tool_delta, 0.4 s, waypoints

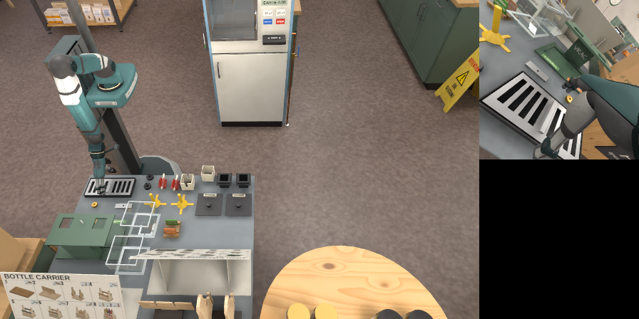R -719 1244 930, 0 100 0, -3 0 -100, 96, tips 15 -23 117, 22 117 118, 4 118 119. Base. Camera 2067, -4 76 64, 100 5 0

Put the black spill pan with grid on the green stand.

R500500547t500500500i500500500m500500501 B500500500
